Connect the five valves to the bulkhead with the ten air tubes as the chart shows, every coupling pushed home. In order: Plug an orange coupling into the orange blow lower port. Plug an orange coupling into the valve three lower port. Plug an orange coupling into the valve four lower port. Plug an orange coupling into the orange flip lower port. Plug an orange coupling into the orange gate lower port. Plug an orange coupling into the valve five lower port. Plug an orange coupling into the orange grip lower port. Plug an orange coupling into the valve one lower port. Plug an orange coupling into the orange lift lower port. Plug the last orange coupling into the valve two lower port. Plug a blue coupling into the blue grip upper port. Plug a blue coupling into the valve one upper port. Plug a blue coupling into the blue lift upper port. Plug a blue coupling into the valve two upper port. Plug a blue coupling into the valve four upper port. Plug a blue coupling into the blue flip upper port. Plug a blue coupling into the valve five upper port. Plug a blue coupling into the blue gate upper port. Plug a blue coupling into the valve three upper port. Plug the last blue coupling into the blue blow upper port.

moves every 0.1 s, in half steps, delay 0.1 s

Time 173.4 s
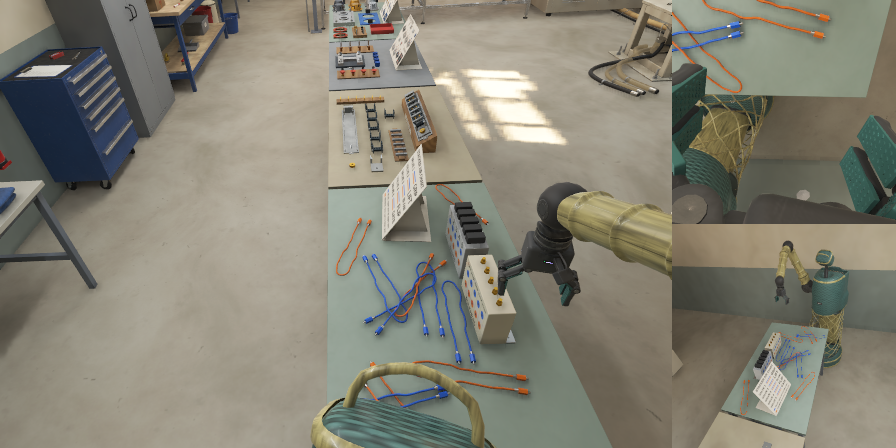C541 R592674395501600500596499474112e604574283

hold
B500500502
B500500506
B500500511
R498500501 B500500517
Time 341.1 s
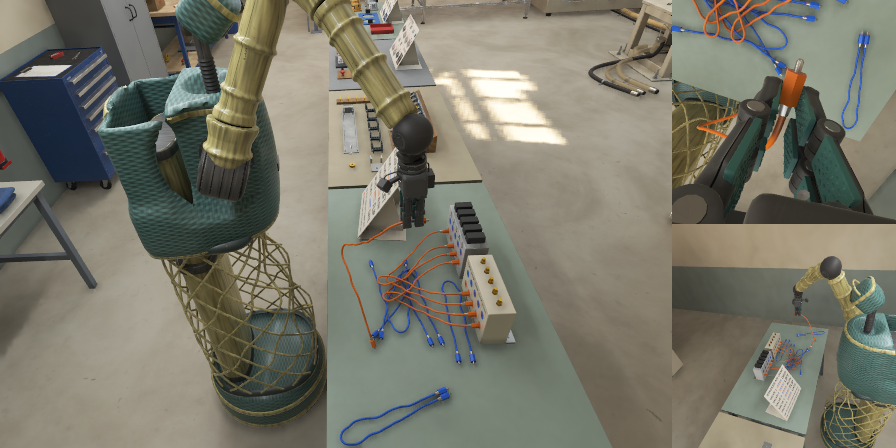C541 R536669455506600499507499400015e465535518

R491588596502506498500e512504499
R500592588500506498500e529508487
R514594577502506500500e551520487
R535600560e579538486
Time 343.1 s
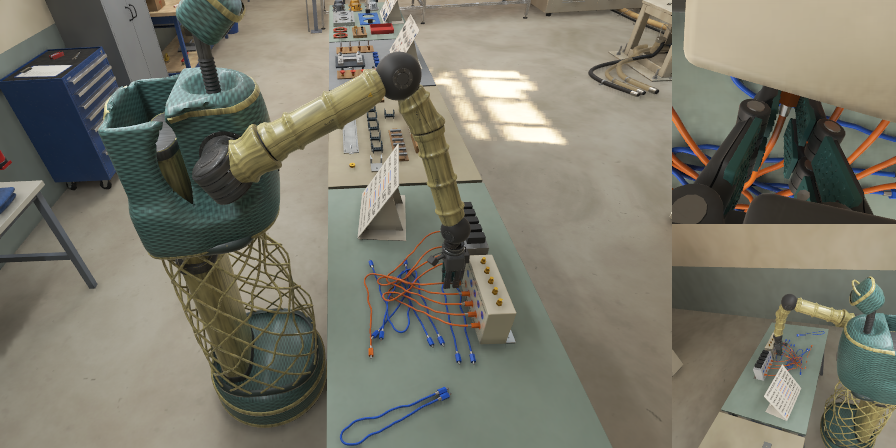C541 R581766487507600500502500400015e532600509

hold
hold
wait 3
R500498498
hold
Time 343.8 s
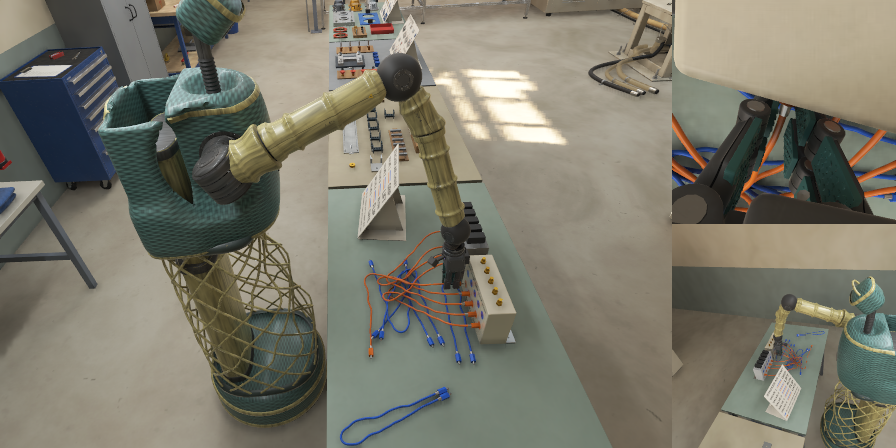C541 R581766487507600500502500400015e532600509

hold
R500500500
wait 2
R500500500
R502502502
R506502502
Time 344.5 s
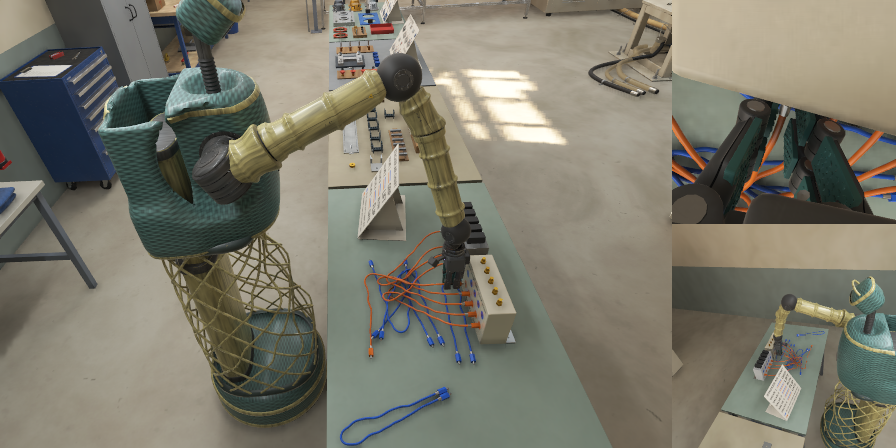C541 R581766486507600500502500400015e532600509

R508500500
R510498500
R512498501
R512500501
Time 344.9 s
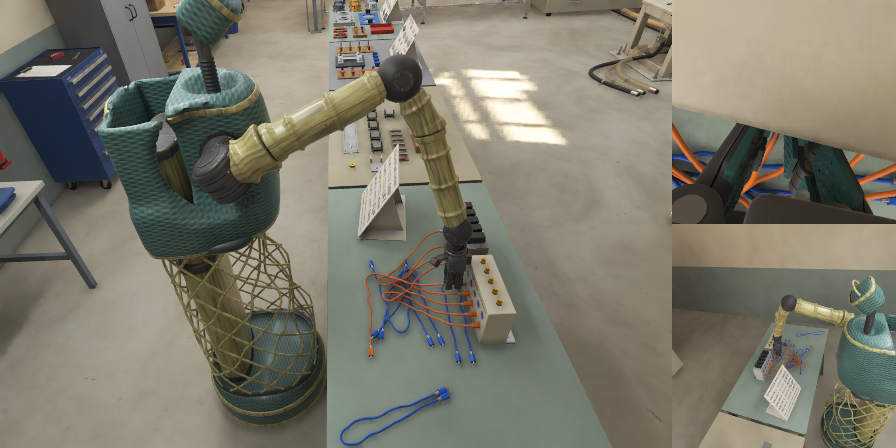C541 R583766486507600500502500400015e532601510

R514500501
R514500501500502498500
R516500501
R516500501
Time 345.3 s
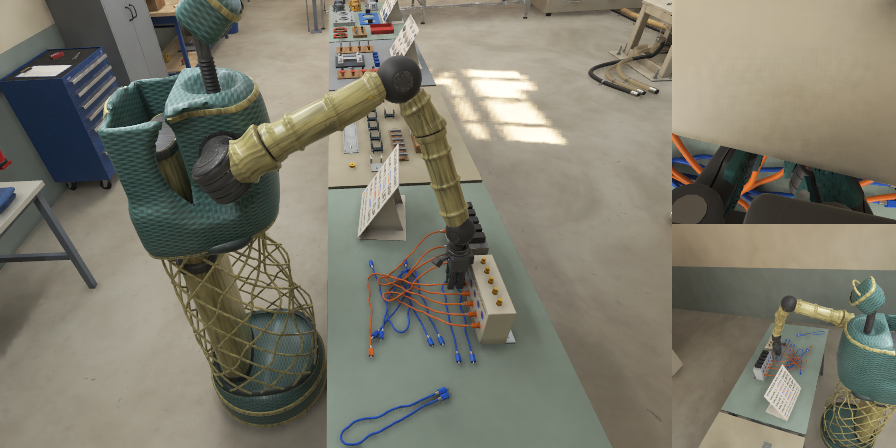C541 R584766486506600500501500400015e533602511

hold
hold
R502500500
R496500500
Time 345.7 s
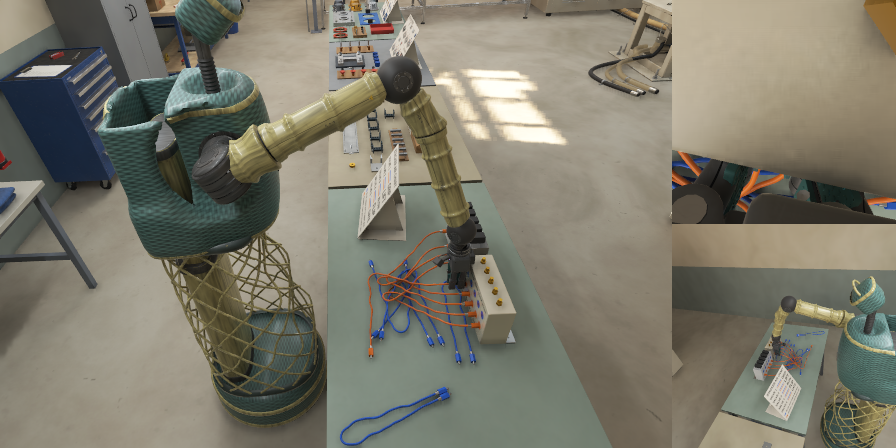C541 R585766486507600500501500400015e533602511

hold
R496498500
hold
hold
R498498500
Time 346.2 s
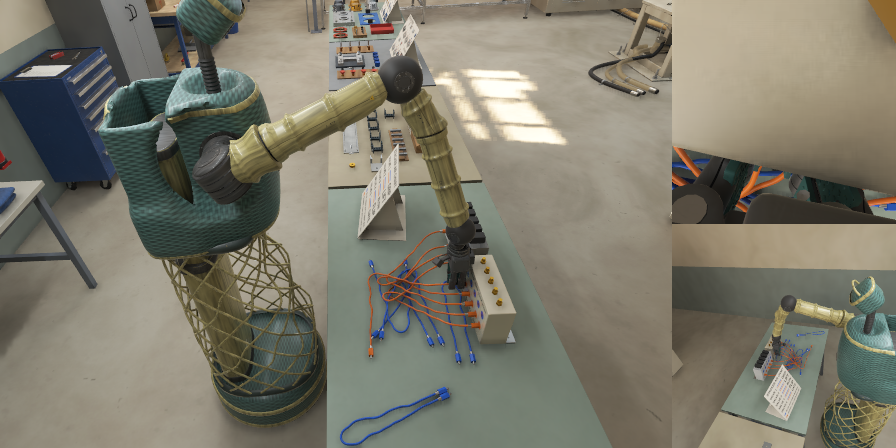C541 R585766486507600500501500400015e533602510

hold
hold
hold
R500498500
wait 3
R498500500500500500514
hold
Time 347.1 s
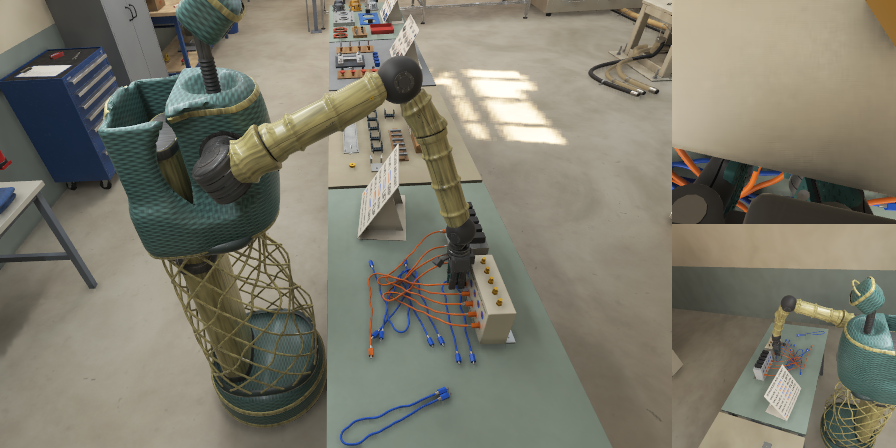C541 R585766486507600500501500400015e533602510

hold
hold
R500496502
R496490502
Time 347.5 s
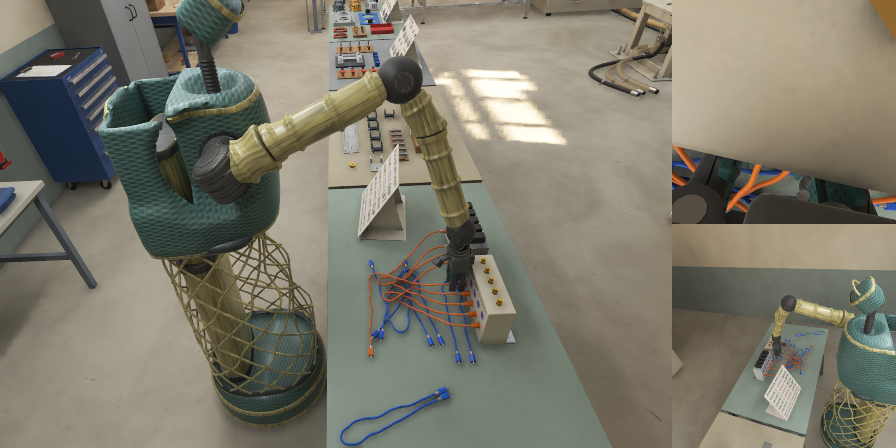C541 R585766486507600500501500400029e533602510

R490480500
R480462495500506500500
R471442489500516500500
R453428478500530500500
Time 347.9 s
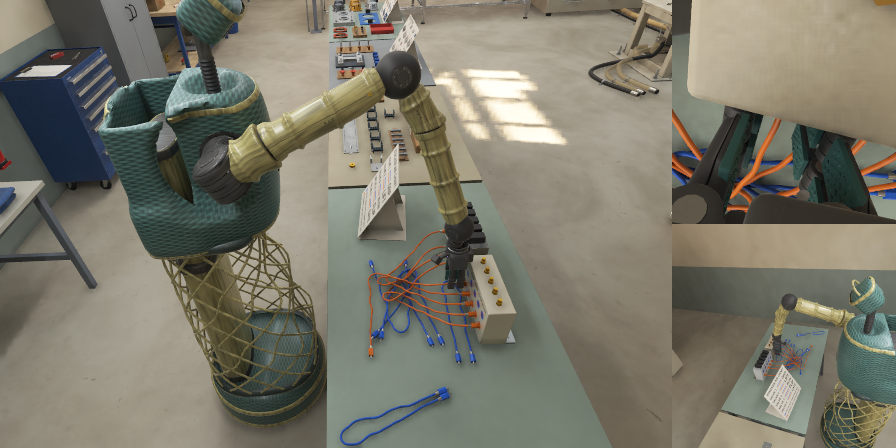C541 R582760486507600500498500400029e529594510

R436420467500544500500e455428522
R424420456500556502500e451430528
R416424448500564502500e453436524
R411436441500564502500
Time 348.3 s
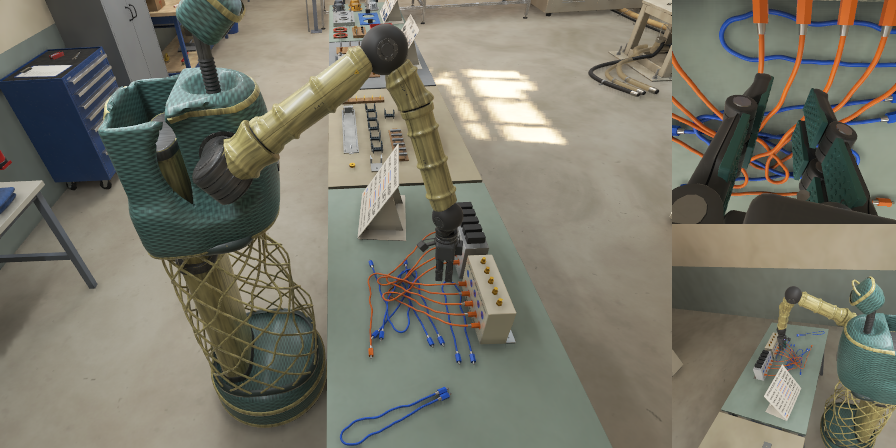C541 R568743477507600497463500407029e519578513

R405448437500564502500
R401460431500562502500
R397466429500560502500e475466483
R395472431500558502500
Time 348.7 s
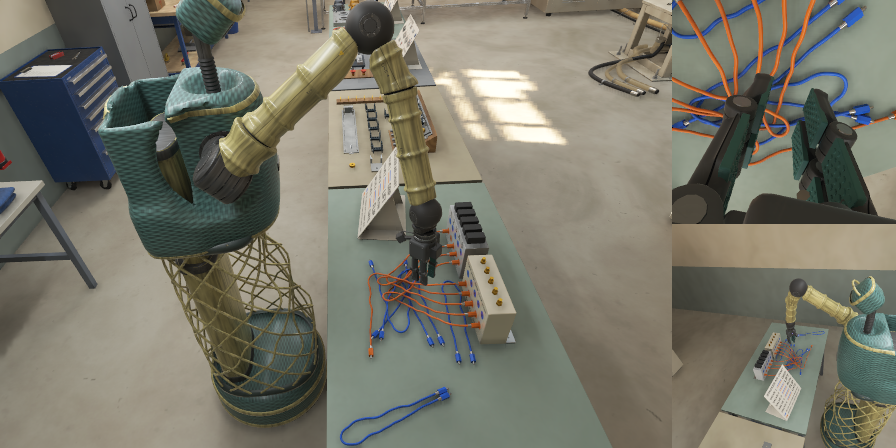C541 R547732463505600495425501434029e512567509

R393474433500558502500
R391474437500560502500e482472469
R391476443500560502500e483478475
R400480453498554502500e483480473
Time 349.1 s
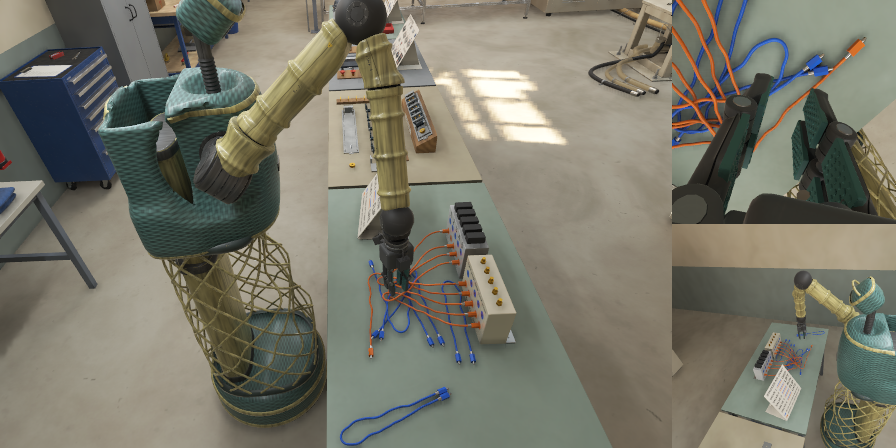C541 R524727449503600494404501473029e507559499

R416484464498546502500e485484473
R437490475500532502500e493492486
R461494484500520502500e498496494
R482498493e502500502
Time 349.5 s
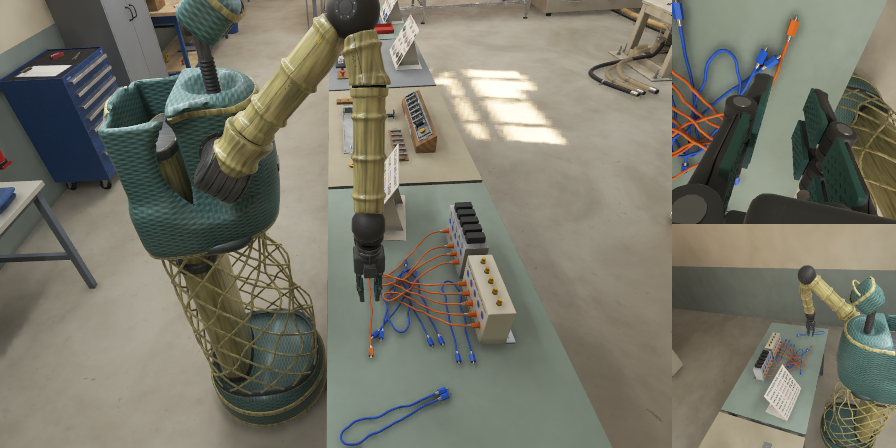C541 R508723442501600494400501502029e504556493

Re504502506
hold
hold
R502520496500500502503
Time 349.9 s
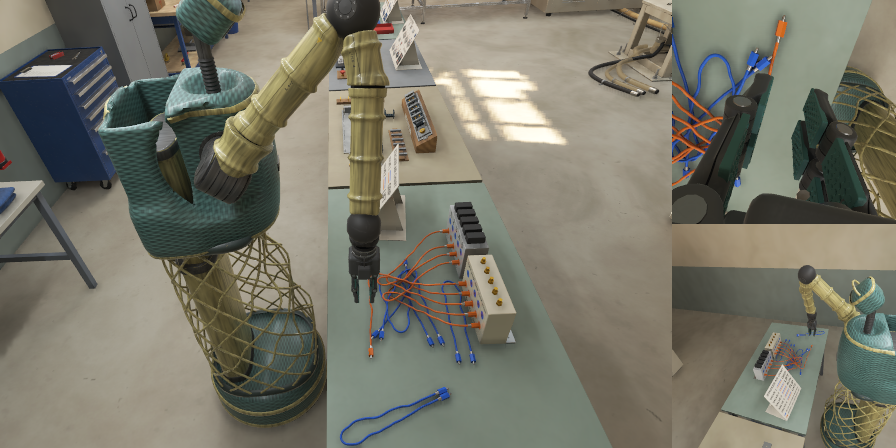C541 R507723441500600493400500504029e504556494

R504544492
R507572484e551550434
R511588479500498498495e572580460
R511596479e585604490
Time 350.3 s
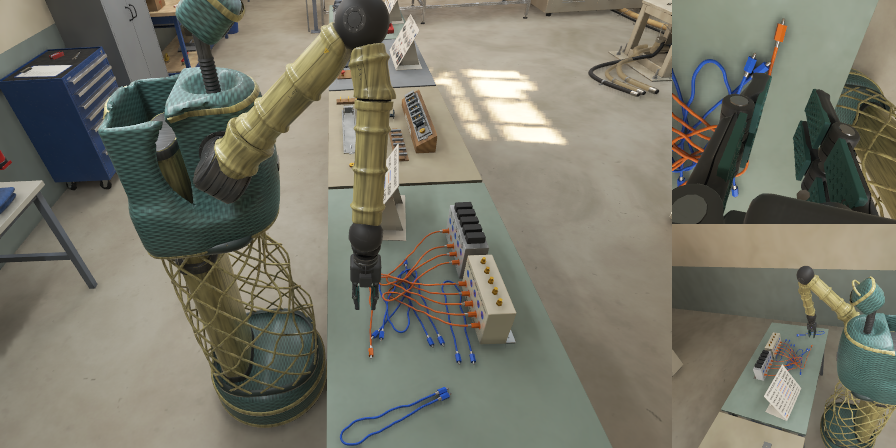C541 R508735439499600493400499504032e515568483

R511596481498498500500
R509596480
R509594480500498498500
R509590482500498498500
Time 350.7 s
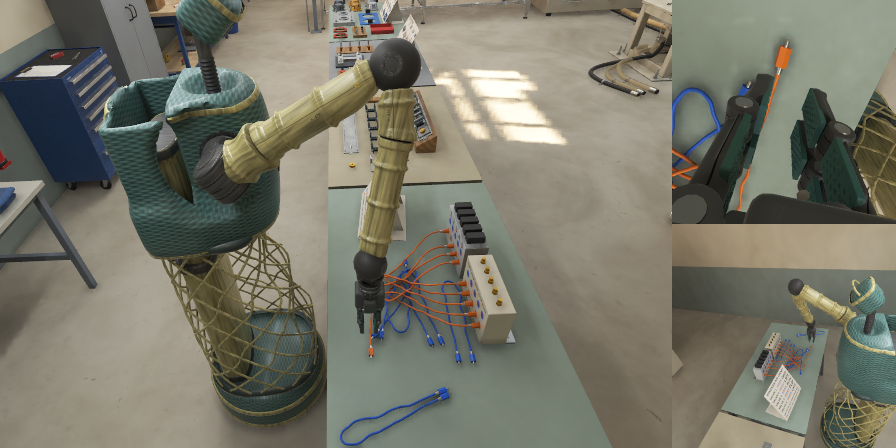C541 R510756435499600493400499503027e531593484

R507584488
R502568496
R498552502
R500532508
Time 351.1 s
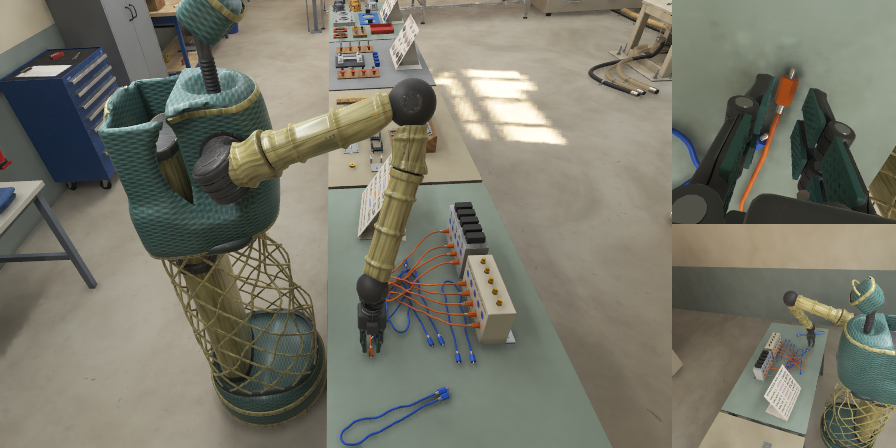C541 R511773433499600493400499502027e539612487

R499516514
R499504514
R499500512
hold
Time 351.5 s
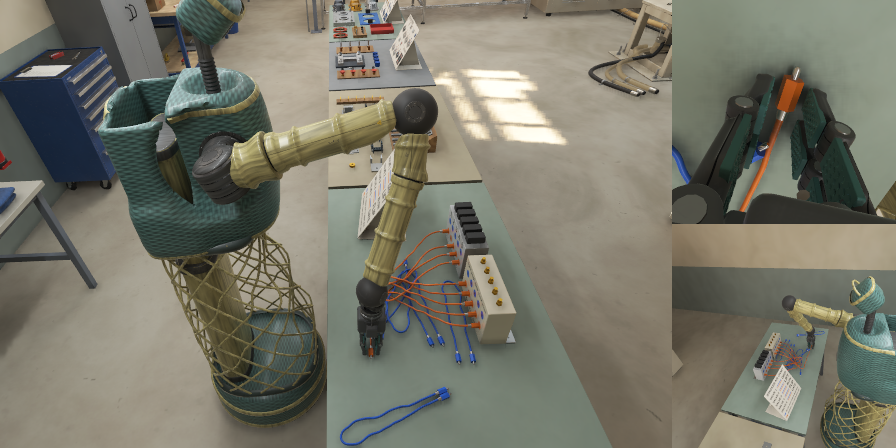C541 R511776435499600493400499502027e540614490

hold
hold
R500502500
R500504500
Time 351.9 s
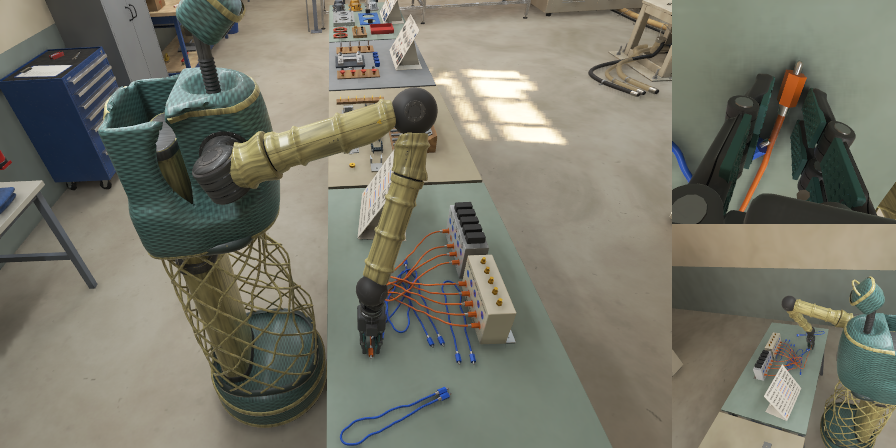C541 R511777435499600493400499502027e540615490

R500506500
R500500500
hold
hold
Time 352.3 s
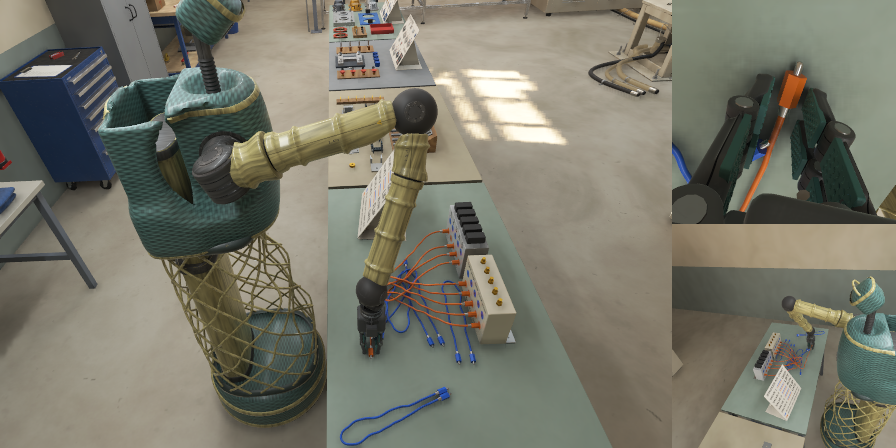C541 R511777435500600493400500502027e540615490

hold
hold
hold
R500500502500500500473
hold
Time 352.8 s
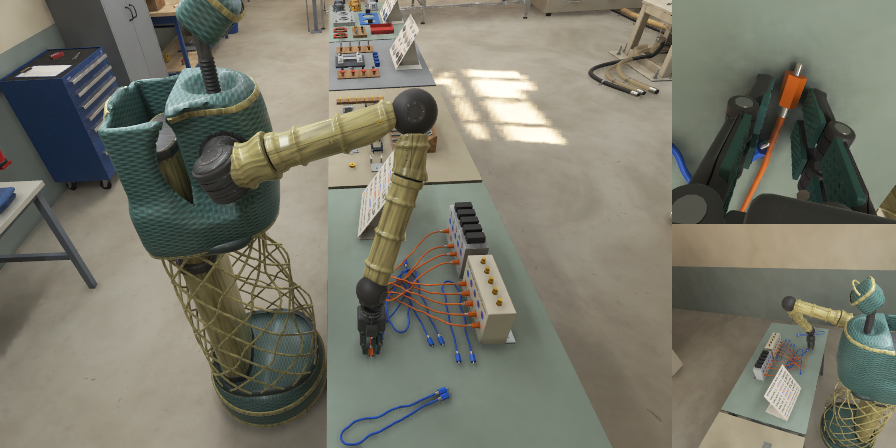C541 R512777435499600493400500502025e540615490

hold
hold
hold
hold
R500492500
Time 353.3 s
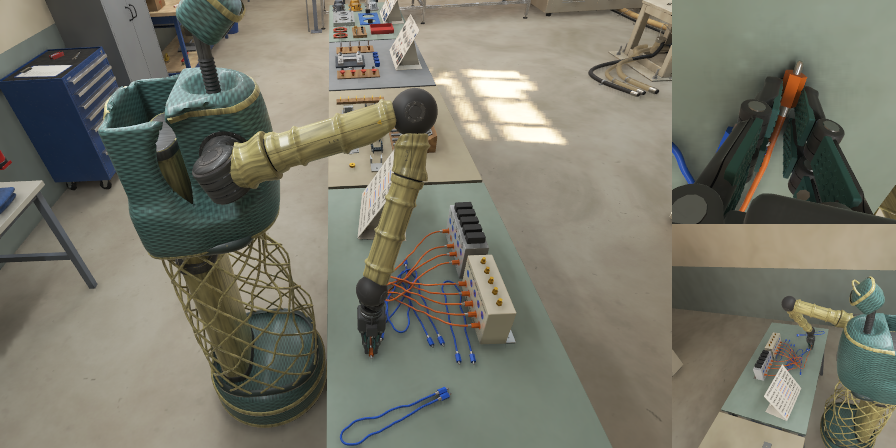C541 R512777435499600493400500502014e540615490

R500480502500498500500
R502456506
R505430512500496500500
R511406521500494500500
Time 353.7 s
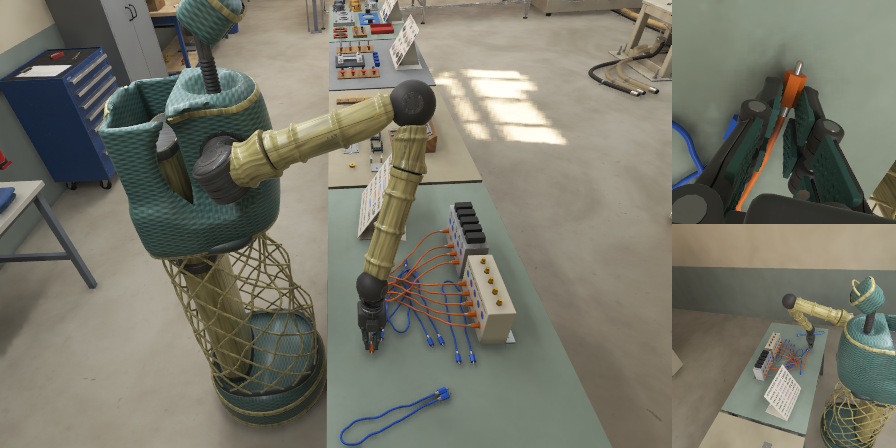C541 R512768436500600493400500500013e536604491

R515390527500492500500e439370509
R519378529500490500500e429376549
R520374533500490502500e421382564
R526382543500484502500e416396572
